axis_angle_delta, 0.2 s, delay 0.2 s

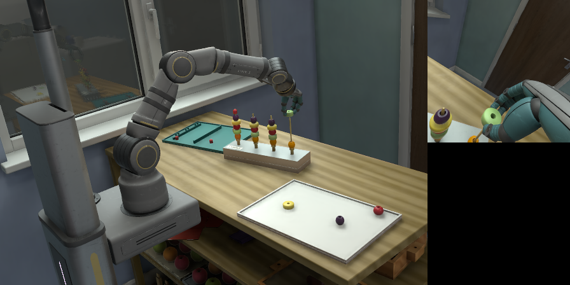R 630 -22 204, 1 31 -95, 100 -4 0, 22, tips 13 21 104, 20 56 105, 5 55 105. Base. Camera -477 -1148 746, 53 76 -37, 79 -61 -12

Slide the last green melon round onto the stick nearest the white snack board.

position: 0.1 -0.3 -0.9; rotation: -0.22 -0.97 0.03 0.5; gripper: 0.7; thumb: 0.0 1.0 -0.2; index: -0.1 -0.6 -0.1; middle: 0.0 -0.4 -0.1
base: 0.0 0.0 0.0
